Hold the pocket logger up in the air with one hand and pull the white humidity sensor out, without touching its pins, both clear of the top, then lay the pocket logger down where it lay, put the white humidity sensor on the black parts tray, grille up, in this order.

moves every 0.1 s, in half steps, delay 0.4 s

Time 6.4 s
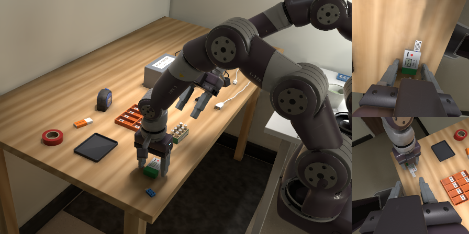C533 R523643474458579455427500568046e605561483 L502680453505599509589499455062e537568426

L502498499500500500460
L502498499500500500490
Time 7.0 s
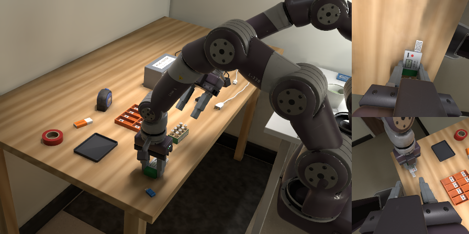C533 R523643474458579455427500568046e605561483 L502681453505599509589500455039e536569426

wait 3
R499498496 L503482501
R495498491 L503464501
R491498486 L502442499500502500500
R486498479 L502426499500506500500
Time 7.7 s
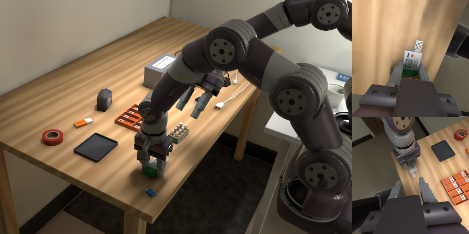C533 R523643474458579455427500568046e605561483 L502681453505599509589499455039e536569426

R481498475 L498424501500516500500
R478498472 L499434503499526498500
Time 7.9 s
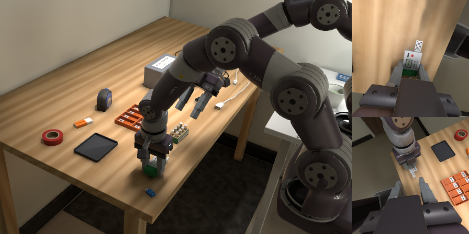C533 R523643473458579455427500568046e605561483 L502678453505599509589500455039e537568426

R479500476 L499448503499530498500
R482498479 L499460503500528500500
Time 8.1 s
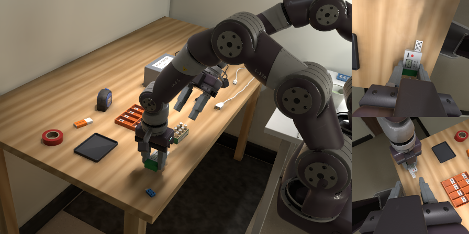C533 R521643471458579455427500568046e604561482 L503672453505599509589500454039e539564425

R490498484 L501474502500520500500
R497496491 L502484499500514500500
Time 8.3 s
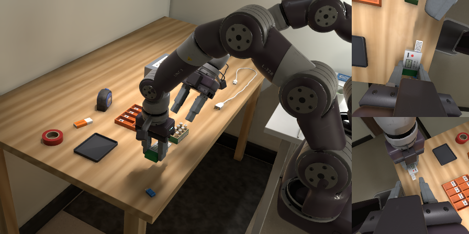C533 R519643468458579455427500568046e602562481 L502664453505599509585500448039e542560423

R499498496 L502490499500508500500
R499498498
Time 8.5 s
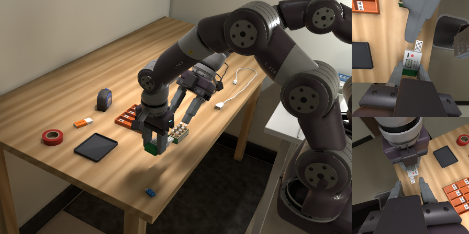C533 R516643466458579455427500568046e600563480 L502659453507599508579499439039e544557422

hold
hold
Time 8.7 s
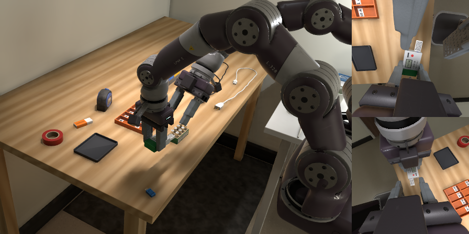C533 R515643464458579455427500568046e599563479 L502657453507599507575500433039e545556422

L502496499500502500500
hold
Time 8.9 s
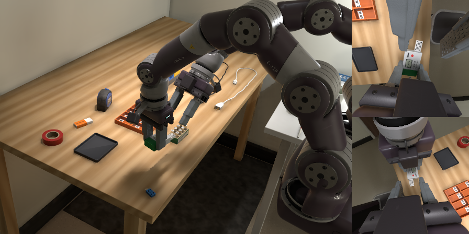C533 R515643464458579455427500568046e599563479 L502656453507599507573500432039e545556421

hold
R502498499
R502500499498500501493 L503498501
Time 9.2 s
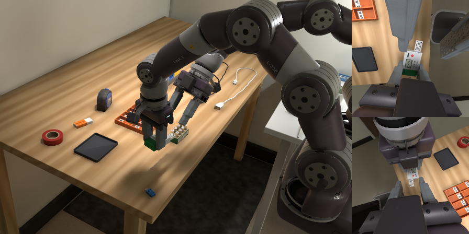C533 R515643464458579455427500568046e599563479 L502656453507599507573499432039e545556421

R501510497495500504500
R498524494490500508500
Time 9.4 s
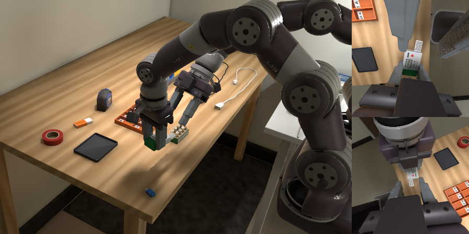C533 R515643464458579455427500568046e599563479 L502656453508599507572499431039e545556421

R497534492487500511493
R497540492486500513500
R498536494491500510500
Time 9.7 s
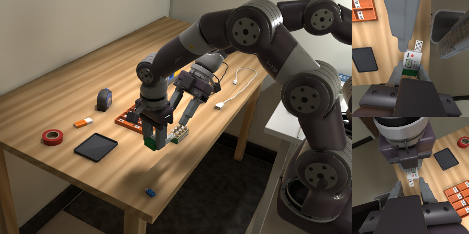C533 R515643464457578455427500568044e599564479 L502656453508599507572499431039e545556421

R499528496496500506500
R501516497
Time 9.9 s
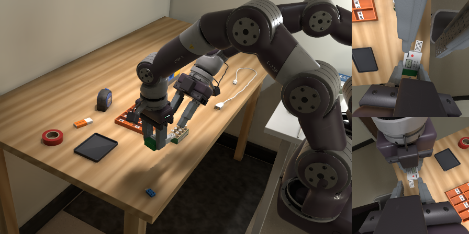C533 R514646463456576452427501568039e598566480 L502656453508599507572499431039e545556421

L502498499
hold
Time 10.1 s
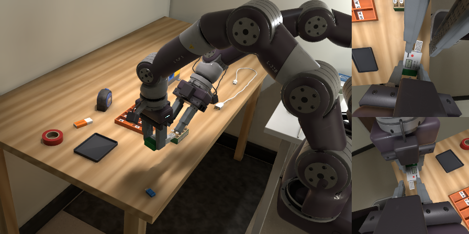C533 R514651462452571448427501568032e597570481 L502656453508599507572499431039e545556421

R502498499500500500493
hold
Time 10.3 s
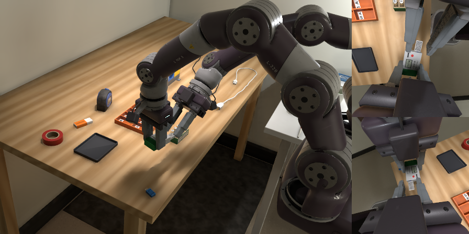C533 R513654462451569447427501568032e596572481 L502656453508599507572499431039e545556421

R502498499500500500493
hold
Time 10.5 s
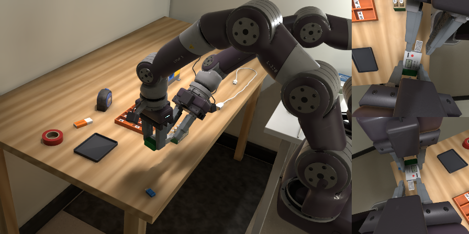C533 R513655462451569447427501568032e596573481 L502656453508599507572499431039e545556421

R503498501500500500493
hold
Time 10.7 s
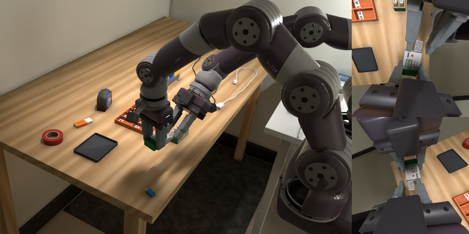C533 R513655462451569447427501568025e596573481 L502656453508599507572499431039e545556421

R502498499500500500494
hold
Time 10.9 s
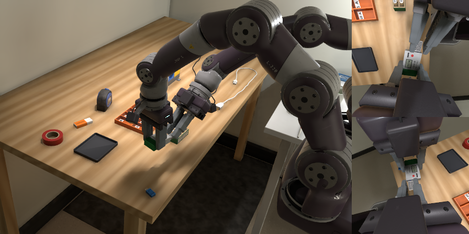C533 R513655462451569446427501568018e596573481 L502656453508599507572499431039e545556421

hold
hold
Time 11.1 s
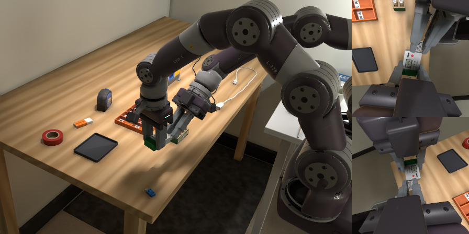C533 R513655462451569447427501568014e596573481 L502656453508599507572499431039e545556421

R506498504
R512498511
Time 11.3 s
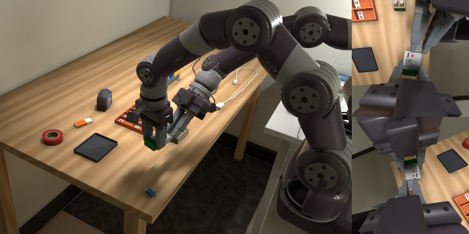C533 R513655462451569447427501568014e596573481 L502656453508599507572499431039e545556421

R518498515
R521498518
R522498520
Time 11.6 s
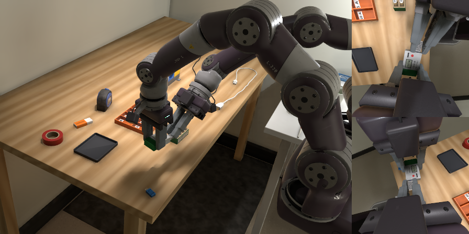C533 R513655462451569447427501568014e596573481 L502656453508599507572499431039e545556421

R520498521
R513500513
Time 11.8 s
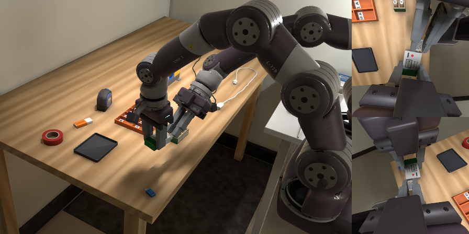C533 R514655463451568446427501568014e597573482 L502656454508599507573499431039e545556421

hold
hold
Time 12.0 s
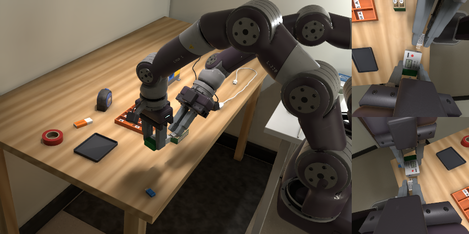C533 R516655465451569447427501568014e598572482 L502656453508599507572499431039e545556421

hold
L504506499500492500500
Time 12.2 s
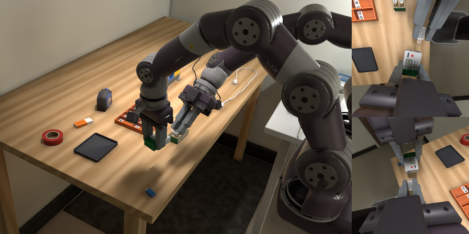C533 R518655467451569447427501568014e599572483 L502656453508599507572499431039e545556421

L504518499500484500500
L504530499500474500500
L506542498501468502500
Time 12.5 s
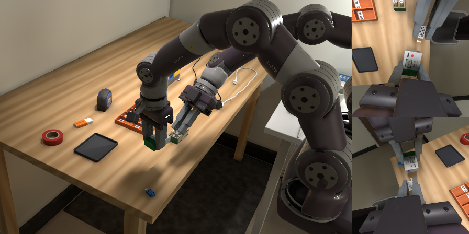C533 R518655467451569446427501568014e599572484 L502656453508599507572499431039e545556421

L505558496501470502500
L505570496500476500500
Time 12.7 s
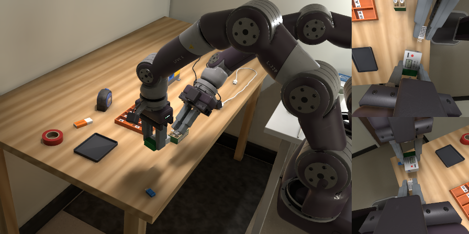C533 R518655467451569446427501568014e599572484 L502656453507599507574499433039e545556421

L504566499500486500500
L502556499
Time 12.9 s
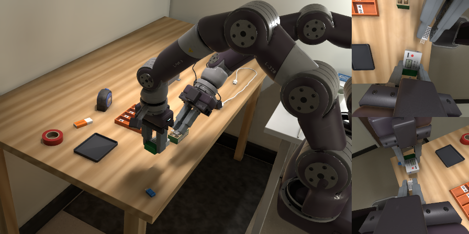C533 R518655467451569447427501568014e599572484 L502660453507599508580499440039e543558422

L502540499
L504526499
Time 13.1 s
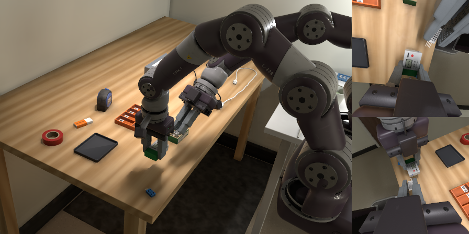C533 R518655467451569447427501568014e599572484 L502666453506599509587499450039e542560423

L502512499
hold
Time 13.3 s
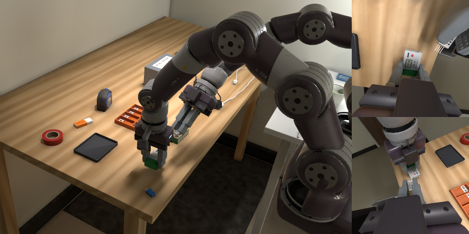C533 R518655467451569447427501568014e599572484 L502674453506599509589499455039e539565425

hold
R502498499
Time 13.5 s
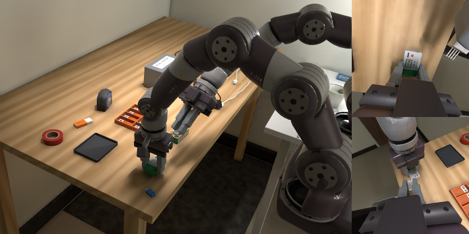C533 R518655467451569447427501568014e599572484 L502679453506599509589499455039e537568426

L503500501500500500523
hold
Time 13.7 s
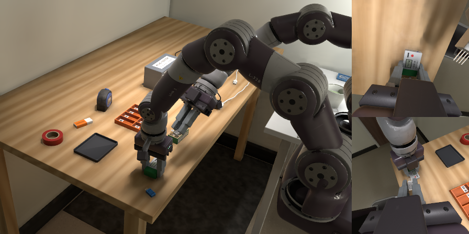C533 R518655467451569446427501568014e599572484 L502681453505599509589499455039e536569426

hold
hold
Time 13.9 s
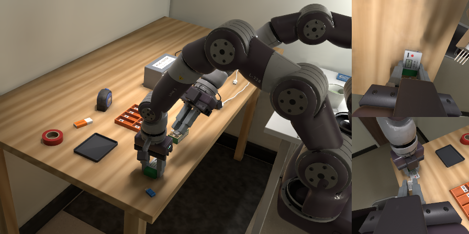C533 R518655467451569446427501568014e599572484 L502681453505599509589499455039e536569426

R501498502500502500500 L502494499
R489498506500508500500 L502478499
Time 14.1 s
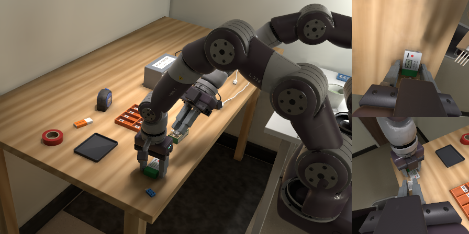C533 R518655467451569447427501568014e599572484 L503681453505599509589499455062e536569426

R473498514501514502500 L499460498
R453498523501522502500 L499436492
R438498530500530500500 L497418480498500501500
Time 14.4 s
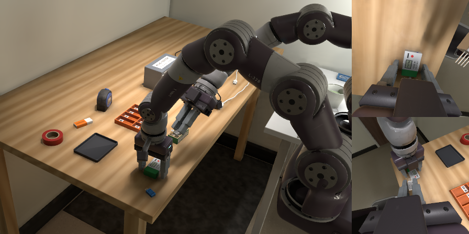C533 R518655467451569446427501568014e599572484 L502681453505599509589499455062e536569426

R431500534501534502500 L491424455496500501500
R429502533501536502500 L484438429494500502500
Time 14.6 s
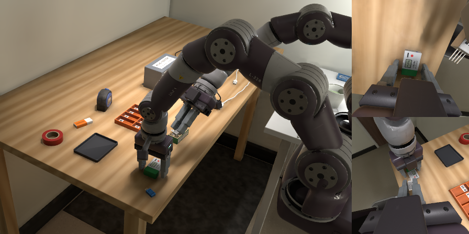C533 R517655468450569448429501570014e599572484 L502679453505599509589499455062e537568426

R428506529501538502500 L481448415494500502500
R426510526501538502500 L482456417494500502500
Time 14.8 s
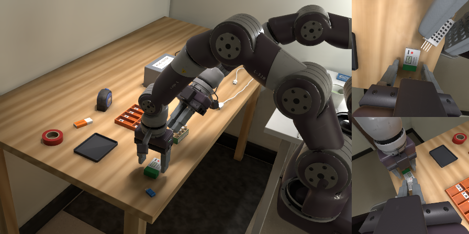C533 R512655470446569452434501575014e597573484 L502673452505599509589500455062e539564424

R426518517501536502500 L486466435494500502500
R425528509501536502500 L491476455
